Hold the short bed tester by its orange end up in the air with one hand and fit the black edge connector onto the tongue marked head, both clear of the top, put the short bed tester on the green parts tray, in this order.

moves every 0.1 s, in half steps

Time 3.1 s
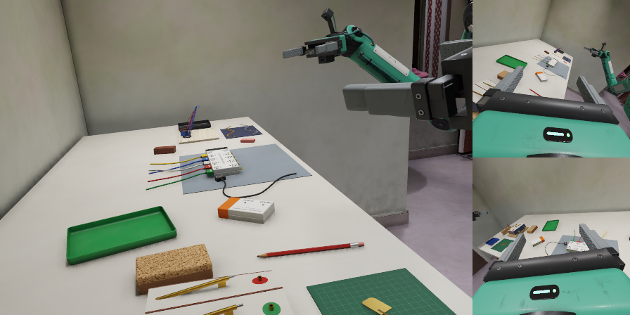C517 R542511515422508437438506578110e656564536 L536512336456507590587479544110e620578287

R502498498 L502498498
R499502492504498500500 L500502502498500498500
R492508481512496499500 L495506510496498498500
R479518460526488498500 L486514521491496493500
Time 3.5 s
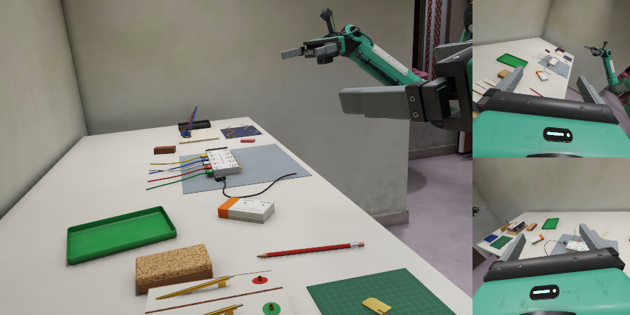C517 R540513512424512436436502577110e656563537 L535513337456509589587478545110e620578287

R465530437541480495482 L477522534483496488460
R451540416552472496500 L468532545477494484460
R442548401560464497500 L463538553473492482460
R448546403558462497500 L465536551473490484466e454474498
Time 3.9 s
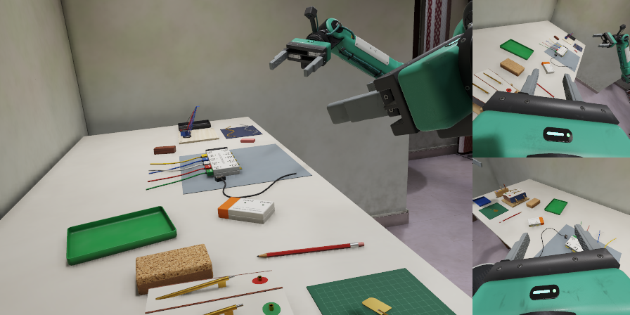C517 R530522494440539430420478556092e644548549 L527520348454530584582477553039e614573284

R459538422546466498500 L470530542477492486500
R466530433538468497500 L477524536481494488500
R471524441532472499500 L481520531485494491500
R481516460522480500500e450376522 L488514519489496493500
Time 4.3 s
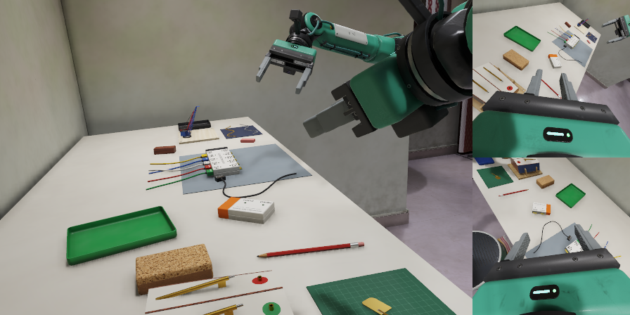C517 R522530481456559432410467530092e628520559 L522526355454544577577478559036e606569285

R490510479512488499500e469420509 L493508511492498495500
R493506485508492499500e470468499 L495504510494498496500
R493506485508490499500e468498495 L495506510496498496500
R494506481508490501500e463524489 L495506510496498498500
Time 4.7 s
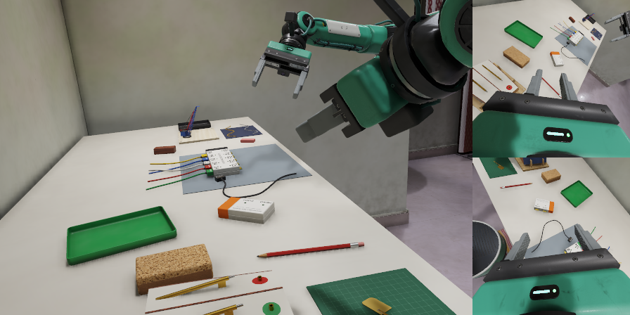C517 R520531478462563433408467521092e622510560 L520527358454548574576478561036e603567286

R492508479510490501500e459544484 L495506508496498498500
R494508479510490499500 L495506508494498497500
R494508481508490499500 L495506508494498497500
R492508481508490499500 L495506508494498497500
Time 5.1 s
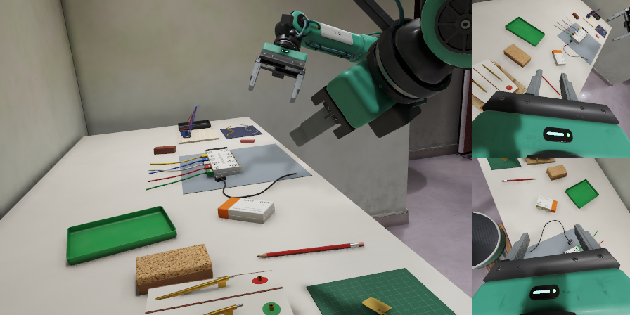C517 R518534474467568434407466512092e614518557 L519529360454552572574479563036e601566287

R494508481508490499500 L495504508496498496500
R492506479510488499500 L495506510496498496500
R479518460518476498500 L486514521489496493500
R464534431529456494500 L475526538479492488500
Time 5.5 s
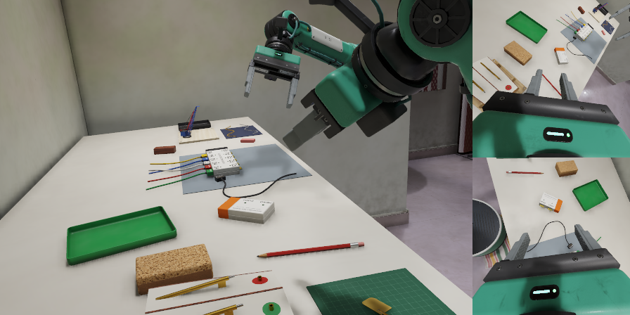C517 R515537467477575438406467495092e604526551 L516531363455559567572480566036e597564288

R448544407535442491500 L463534551473490484500
R444546399535434489500 L459540553471488481500
R446544399531430489500 L463538553471488481500
R450542399527428486500e365468364 L465536555471488483500e436468563
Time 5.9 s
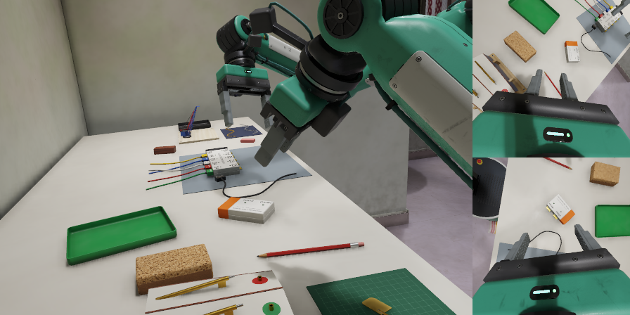C517 R503547447511588454419482444092e571533525 L508540375459577550564485576036e584557297

R450544403523430484500e379436367 L465534557471488483500
R449548411517434483500e397422367 L463536555469486483500
R458554428511446485500e420434375 L465534551471486483500
R470562449507462489500e451462397 L470530548475488486500
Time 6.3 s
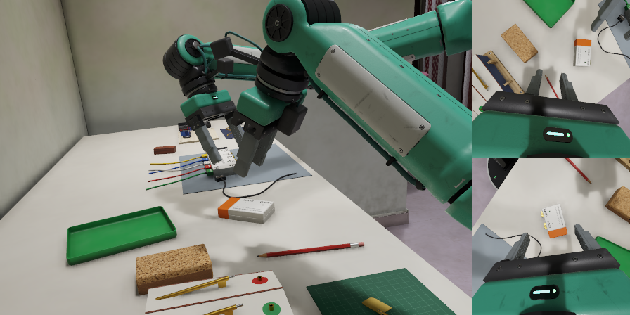C517 R493558430539589476450498414092e550519499 L500548386466590529555494583036e572550311

R484570471503478492500e474494428 L477522538479492490500e462456543
R495572488 L486512527484494495500e470456520
R500560498500498500500 L493506511492496497500e483472507
R502542500
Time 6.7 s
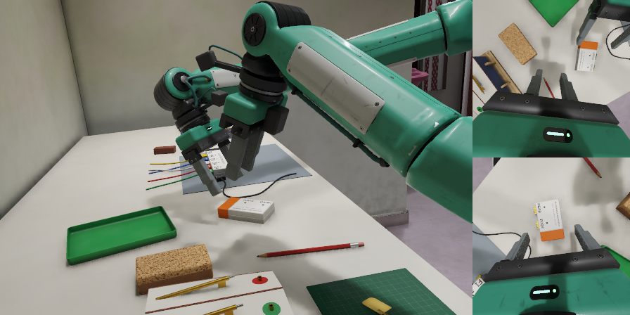C517 R491571428543588479456500410092e547520489 L496551391469593518552500586036e566542317

R502522498 L502498500
R502508498
hold
hold
hold
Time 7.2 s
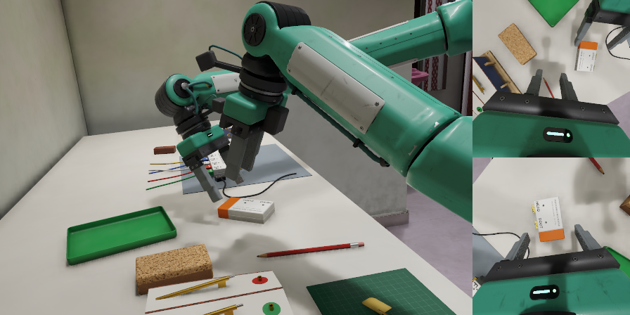C517 R491574428542588479456500410092e547522489 L496551391469593519552500586036e566542317

hold
hold
R504496498 L502496498
hold
R504496498 L504496498
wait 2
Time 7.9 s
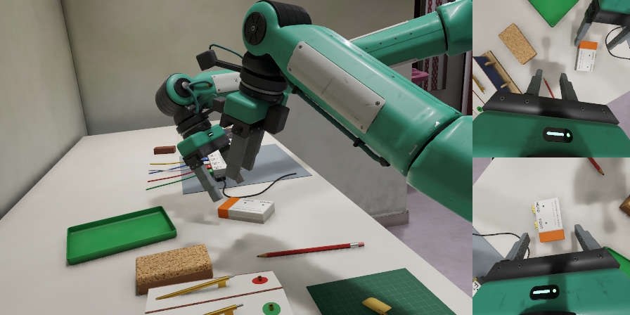C517 R491573427542588479456500410092e547522489 L497551391469593519552500586036e566542317

R502510502
R502524502500500500482
R502538504
R500544502
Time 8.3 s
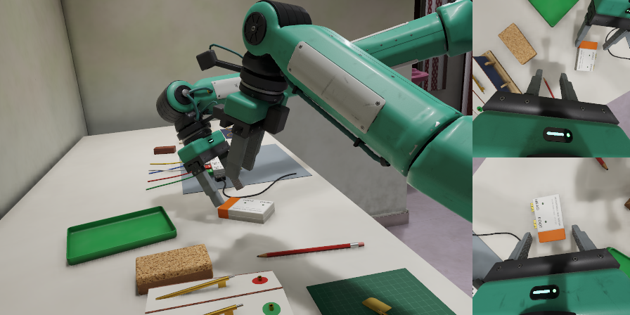C517 R491578428543588479456500410074e547524488 L497551391469593519552500586036e566542317

R500536502
R502522500
R504508500
R504502498500500502460
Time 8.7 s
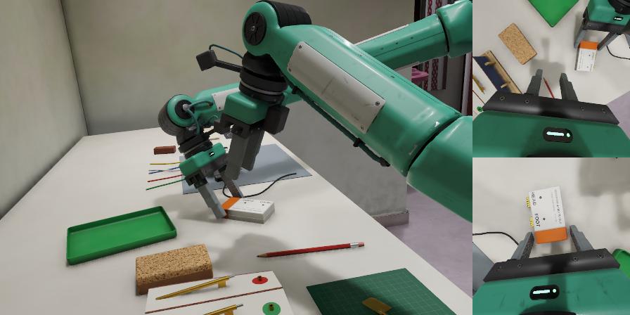C517 R491584428543588479456500410074e548526487 L497551391469593519552500586036e566542317

R502498500500500502460
R502498500500500500490
R502498498500500500490
R502498498500500500490
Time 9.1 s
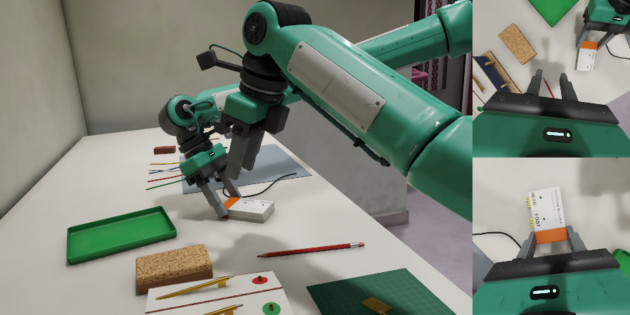C517 R491584428542588479456500410060e548526487 L497551391469593519552500586036e566542317

hold
hold
R502490500
R502480500
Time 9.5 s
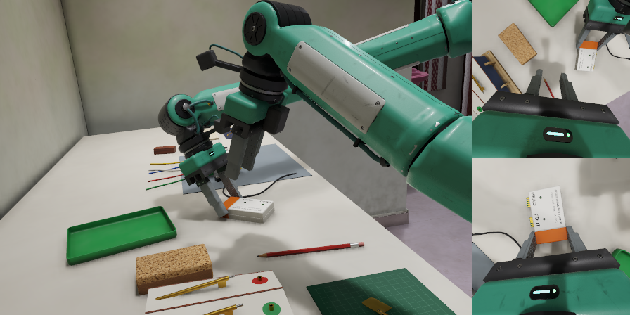C517 R491583428542588479456500410060e548526487 L497551391469593519552500586036e566542317

R502460504500504500500
R499446512500508500500
R493438536500522500500
R485438559500536500500 L502498504
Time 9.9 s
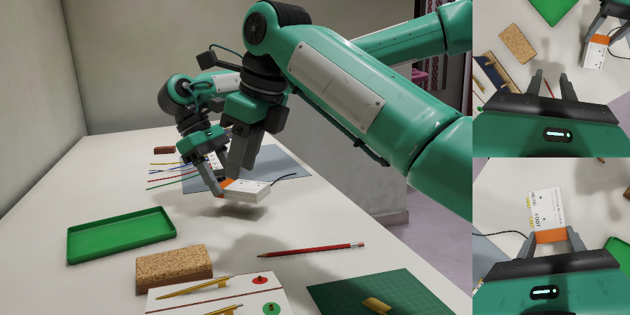C517 R489572433540588475446500416060e548522492 L497551391469593519552500586036e566542317

R477444586500552500500 L500502522
R471450602498562500500 L496506544
R468452614498568500500 L494512572
R468452618500570500500 L492516598
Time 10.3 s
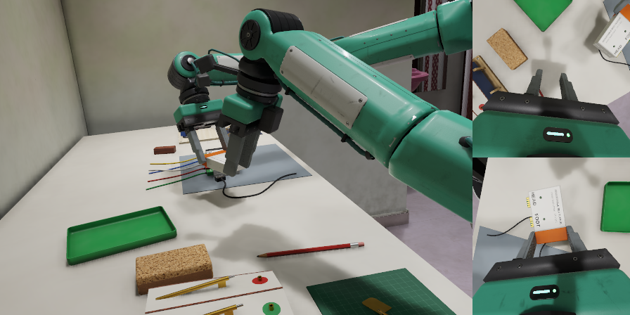C517 R483562455524588460415500448060e555518510 L495553403469593519552500586036e564541323

R466452619500572500500 L490520618
R466452619498572500500 L489522628e491486610
R466454616498568500500 L489522630502500502500e493476608
R468456610500564500500 L489522628e491458602
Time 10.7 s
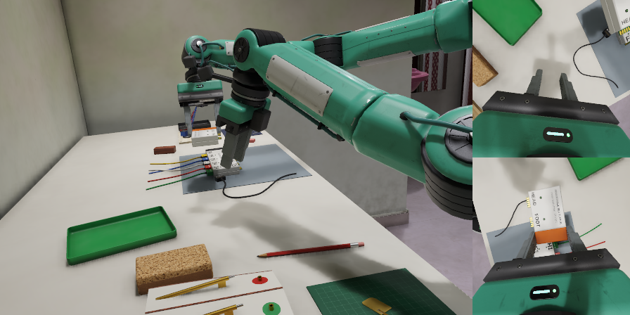C517 R475553480502588453400500496060e564514524 L492558430469593519552500586036e561537344

R476464588502552500500 L490526618e492446592
R485474563500538500500 L491532600502500502500e499456584
R491482533500522500500 L494548572e508480569
R497490514500510500500 L498562546e512498547
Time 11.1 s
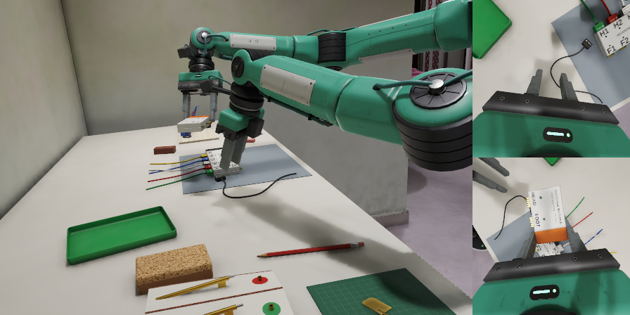C517 R471549492491588454402500520060e568512530 L491567449469593519552500585036e561529362

L500566518e508504521
R502496498 L500560502
L502542496
L504524498
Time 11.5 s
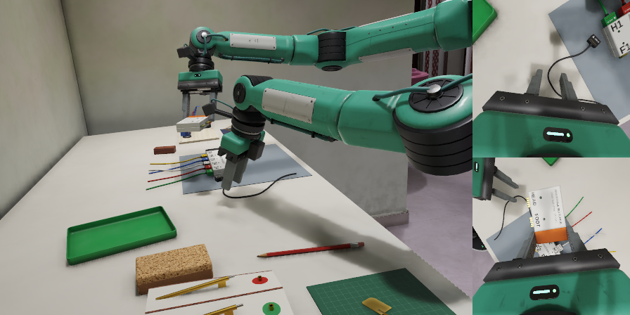C517 R471549492491588454402500521060e568511530 L490578450468593519552500585036e562531364

L502510498
hold
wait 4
L504496496
hold
